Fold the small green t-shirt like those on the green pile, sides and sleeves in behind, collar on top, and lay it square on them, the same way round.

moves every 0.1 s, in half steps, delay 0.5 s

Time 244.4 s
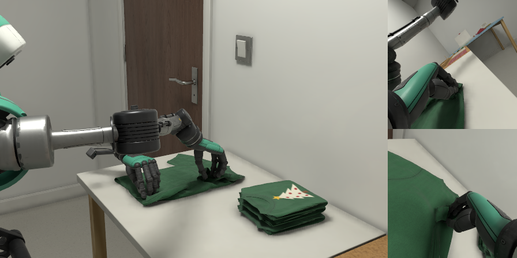C517 R512637572509600498582494558016t515531625i521562625m504562626r487563622l473565610e469571477 L466639541534581452453558566000t515460625i522451625m505450626r487453622l472451609e360616601

R492502513
R491502514
R492500513e493496515
R496500508
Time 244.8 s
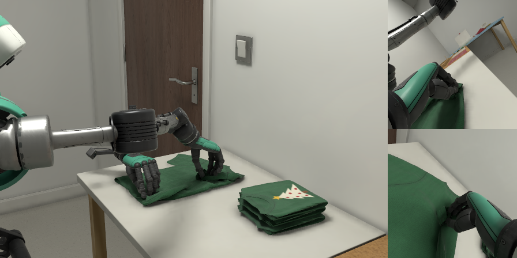C517 R509637576509600498582494558016t515531625i521562625m504562626r487563622l473565610e468572480 L466639541534581452453558566000t515460625i522451625m505450626r487453622l472451609e360616601

hold
hold
hold
hold
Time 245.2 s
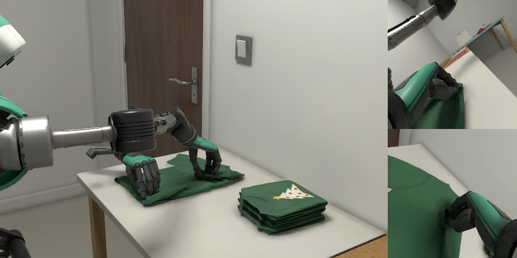C517 R507638579508600498582494558016t515531625i521562625m504562626r487563622l473565610e467572483 L466639541534581452453558566000t515460625i522451625m505450626r487453622l472451609e360616601

hold
hold
hold
hold
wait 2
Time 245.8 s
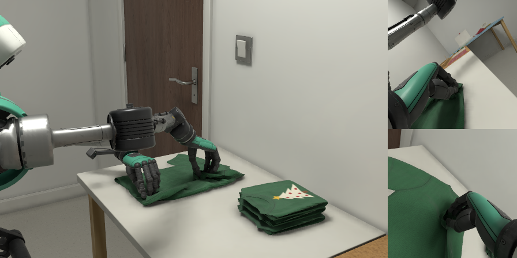C517 R507638579509600498582494558016t515531625i521562625m504562626r487563622l473565610e467572484 L466639541534581452453558566000t515460625i522451625m505450626r487453622l472451609e360616601

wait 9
R496498505
R494498512
R492500516
R493500515
R493498515
R494498512
R494498512
R492498513
R492498513
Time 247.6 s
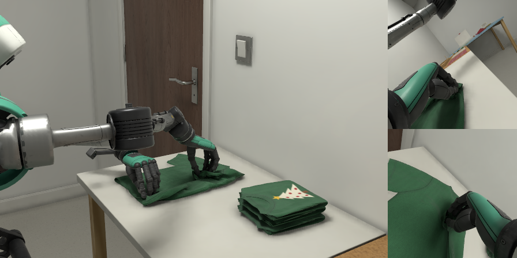C517 R506638582509600498582494558016t515531625i521562625m504562626r487563622l473565610e465573486 L466639541534581452453558566000t515460625i522451625m505450626r487453622l472451609e360616601

R492496513500498500500
R492492513
R494490512502496499500
R495488511502496496500
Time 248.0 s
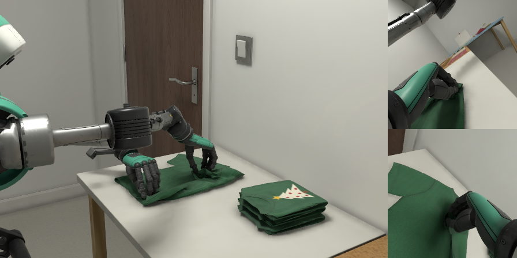C517 R504638585509600498582494558016t515531625i521562625m504562626r487563622l473565610e464573489 L466639541534581452453558566000t515460625i522451625m505450626r487453622l472451609e360616601

R497484507500496497500
R498478501502496499500
R500470497503494500500
R500468493503494500500
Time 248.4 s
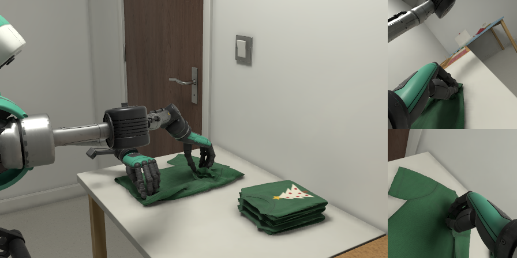C517 R503637587508600498581494559016t515531625i521562625m504562626r487563622l473565610e462573491 L466639541534581452453558566000t515460625i522451625m505450626r487453622l472451609e360616601

R503470490503496500500e510476483
R503474490502496499500e509480481
R503478488502496499500e510488480
R502480486503496500500
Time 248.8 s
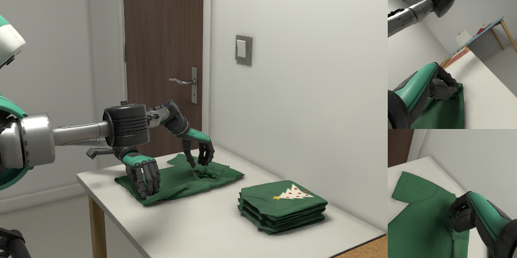C517 R503633589510599500579492561016t515531625i521562625m504562626r487563622l473565610e463571490 L466639541534581452453558566000t515460625i522451625m505450626r487453622l472451609e360616601

R504480482503496500500
R506484478500496500500
R508484474500496500500
R509484469500496500500
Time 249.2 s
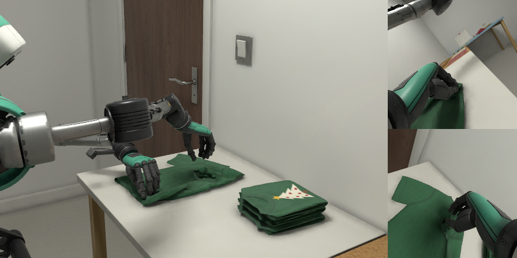C517 R503627587510599502576491564016t515531625i521562625m504562626r487563622l473565610e465568486 L466639541534581452453558566000t515460625i522451625m505450626r487453622l472451609e360616601

R510484466501496502500
R511486460501496502500
R513488456502494499500
R513490453e512488452
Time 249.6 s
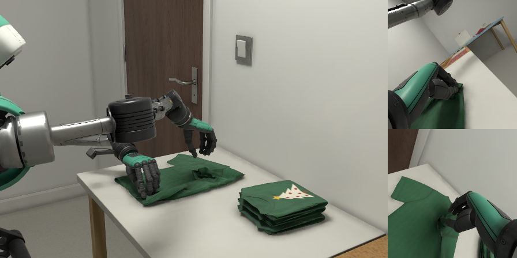C517 R504623583510599503574490566016t515531625i521562625m504562626r487563622l473565610e468566480 L466639541534581452453558566000t515460625i522451625m505450626r487453622l472451609e360616601

R514492451500496500500
R516494447
R515496449501496502500
R509498469
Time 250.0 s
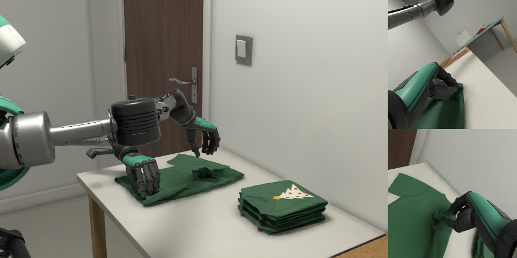C517 R507620575510599504572490568016t515531625i521562625m504562626r487563622l473565610e471565470 L466639541534581452453558566000t515460625i522451625m505450626r487453622l472451609e360616601

R503498488
hold
hold
R500500500
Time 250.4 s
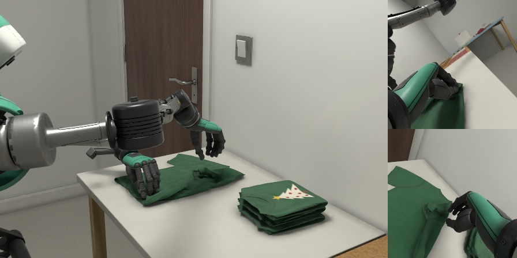C517 R510619564511599505571489570016t515531625i521562625m504562626r487563622l473565610e473564459 L466639541534581452453558566000t515460625i522451625m505450626r487453622l472451609e360616601

hold
hold
hold
hold
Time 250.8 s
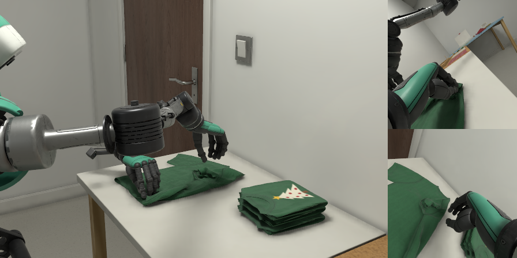C517 R511619562510599506570489571016t515531625i521562625m504562626r487563622l473565610e473564457 L466639541534581452453558566000t515460625i522451625m505450626r487453622l472451609e360616601

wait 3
R492514506496500498500t500505500i500495500m500495500r500495500l500495500
R484528512493498497500t500506500m500494500r500494500
R479534515493498497500i500495500l500494500
R482532516494498495500t501508498i500495499m500497499e496500522
R485530513495498496500t500501500i500499500e496502522
R487526512495498496500r500499500
R488526511496498498500i500501500
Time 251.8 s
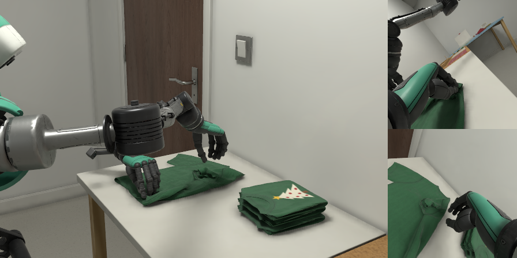C517 R510621562511599504570490571012t515534625i521560626m504560626r487560622l473563610e473565460 L466639541534581452453558566000t515460625i522451625m505450626r487453622l472451609e360616601

R490526510496498498500t500499500
R490522510496500498500
R490520510
R493520507499500498500
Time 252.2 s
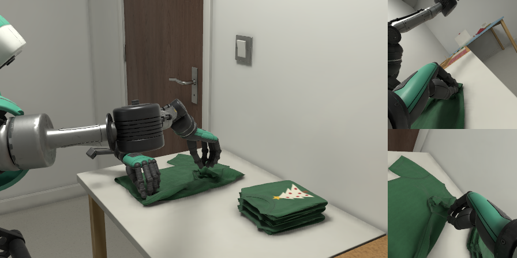C517 R506628565513599500568491573002t515539624i521555625m504556625r487557622l473558610e472566464 L466638541534581452453558566000t515460625i522451625m505450626r487453622l472451609e360616601

R495518506
R499516506
R501516504
R499514506
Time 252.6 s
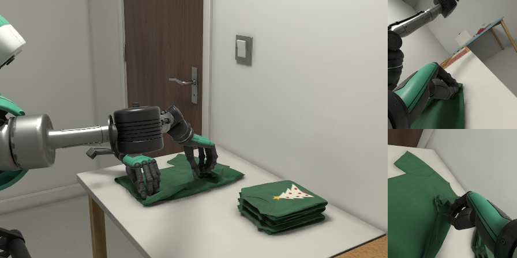C517 R504633567515599497568492573003t515538624i521556625m504556625r487556622l473558610e472568468 L466639541534581452453558566000t515460625i522451625m505450626r487453622l472451609e360616601

R500508507
R503504510
R502500513
R505500516
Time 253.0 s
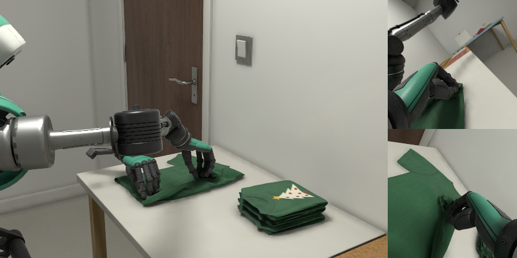C517 R504637569515599497567492573003t515538624i521556625m504556625r487556622l473558610e472570470 L466639541534581452453558566000t515460625i522451625m505450626r487453622l472451609e360616601

R507500520502500499500
R508500524
R507498527502498496500
R507498527
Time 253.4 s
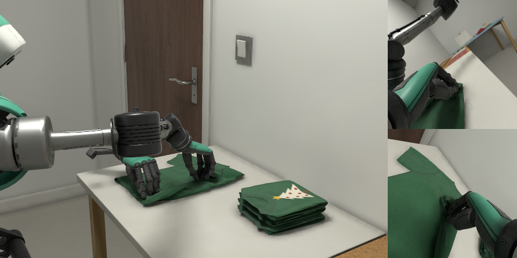C517 R504639571515599497567492573003t515538624i521556625m504556625r487556622l473558610e471571472 L466639541534581452453558566000t515460625i522451625m505450626r487453622l472451609e360616601

R506498525503500498500e490500524
R508498524503500498500e490500524
R507498527503500498500e489504523
R507500527503500498500e489508525
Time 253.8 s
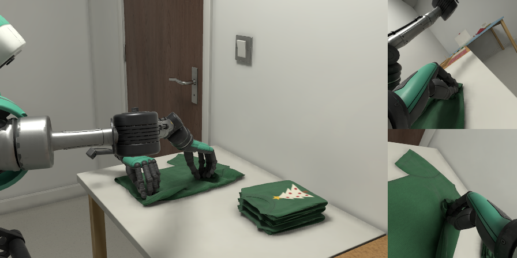C517 R505639575516599497567491574003t515538624i521556625m504556625r487556622l473558610e469573477 L466639541534581452453558566000t515460625i522451625m505450626r487453622l472451609e360616601

R507500527503500498500
R509498526502500496500
R508498524502500496500
R505498521503498498500
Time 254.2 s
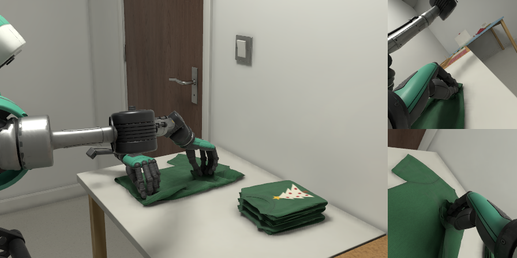C517 R507639581518598499567489574003t515538624i521556625m504556625r487556622l473558610e467573482 L466639541534581452453558566000t515460625i522451625m505450626r487453622l472451609e360616601

R506500518503498498500
R507496513503500498500
R504492512503500498500
R504486509503500498500
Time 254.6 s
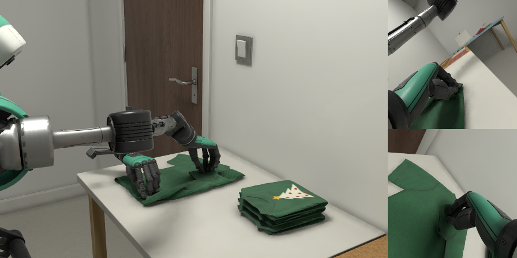C517 R509639588520598501566486574003t515538624i521556625m504556625r487556622l473558610e464575488 L466639541534581452453558566000t515460625i522451625m505450626r487453622l472451609e360616601

R505482506502500496500
R504478505502500496500
R502478503
R503478500502500499500
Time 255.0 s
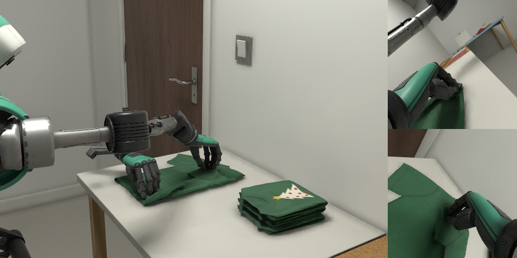C517 R510638591521598503566484574003t515538624i521556625m504556625r487556622l473558610e463576491 L466639541534581452453558566000t515460625i522451625m505450626r487453622l472451609e360616601

R505478496503500500500
R506476491503500500500
R509474486503500500500
R510472480504498502500
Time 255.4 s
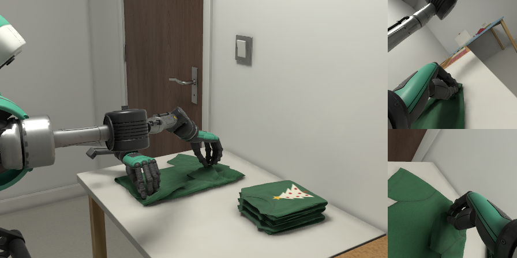C517 R511635592523597505565481574003t515538624i521556625m504556625r487556622l473558610e462575491 L466639541534581452453558566000t515460625i522451625m505450626r487453622l472451609e360616601

R514472475e516480471
R517470473504500502500e515476469
R518468470505500504500e516482464
R519466464504500505500
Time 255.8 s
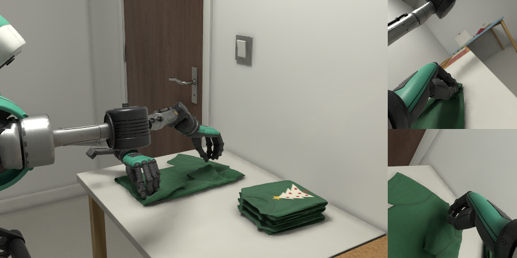C517 R512630591523597506565480573003t515538624i521556625m504556625r487556622l473558610e464572488 L466639541534581452453558566000t515460625i522451625m505450626r487453622l472451609e360616601

R519468464502500503500
R514480478
R504494492501500502500
hold
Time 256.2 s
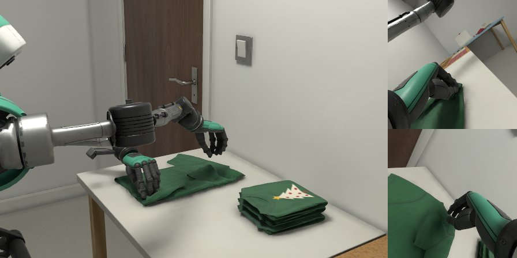C517 R516623585521597510565479573003t515538624i521556625m504556625r487556622l473558610e468568481 L466638541534581452453558566000t515460625i522451625m505450626r487453622l472451609e360616601

hold
hold
R505518514501506494500
R510536527502510489500
